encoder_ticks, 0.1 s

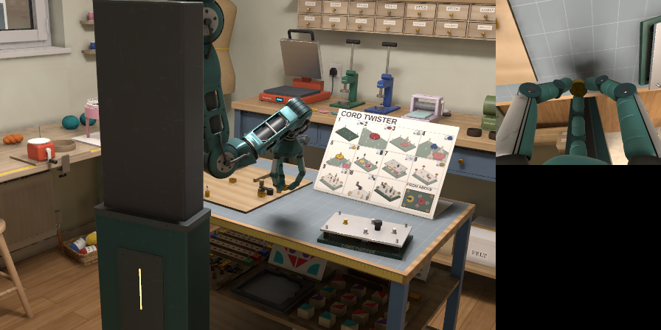R joints 35 4 115 40 -102 120, 387 -127 113, 1 0 -100, -76 -65 -1, 20, tips 0 -18 152, 16 9 152, -16 9 152. Torso joints 812. Base. Camera -1104 -643 651, 88 37 -29, 40 -92 2
2441,2094,3351,2500,882,3410,20,0,-18,152,16,9,152,-16,9,152,812,0,0,2048

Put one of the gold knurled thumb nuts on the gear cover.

2542,2108,3336,2522,831,3352,6,0,-7,147,2,1,144,-1,1,144,812,0,0,2048
